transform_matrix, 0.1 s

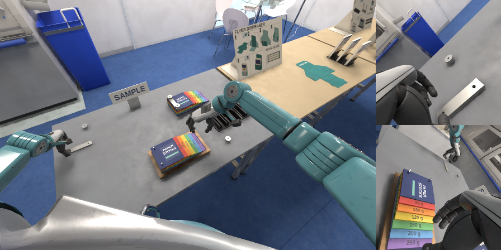R 479 45 118, 0 0 -100, -13 99 0, 39, tips 15 20 124, 21 74 126, 4 74 125. L 321 595 37, 0 0 -100, -74 -68 0, 22, tips 16 -21 106, 17 -72 108, 6 -44 74. Base. Camera 104 16 636, 60 13 -79, 21 -98 0
right matrix: -0.992 -0.126 -0.002 0.479 -0.126 0.992 0.002 0.045 0.002 0.002 -1.000 0.118; gripper: 0.039; thumb: 0.015 0.020 0.124; index: 0.021 0.074 0.126; middle: 0.004 0.074 0.125
left matrix: 0.675 -0.737 0.000 0.321 -0.737 -0.675 0.000 0.595 0.000 0.001 -1.000 0.037; gripper: 0.022; thumb: 0.016 -0.021 0.106; index: 0.017 -0.072 0.108; middle: 0.006 -0.044 0.074
base: 0.000 0.000 0.000

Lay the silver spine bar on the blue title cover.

right matrix: -0.992 -0.126 -0.002 0.479 -0.126 0.992 0.001 0.045 0.002 0.002 -1.000 0.117; gripper: 0.040; middle: 0.004 0.075 0.126
left matrix: 0.681 -0.732 -0.001 0.321 -0.732 -0.681 -0.002 0.595 0.001 0.002 -1.000 0.037; thumb: 0.016 -0.021 0.107
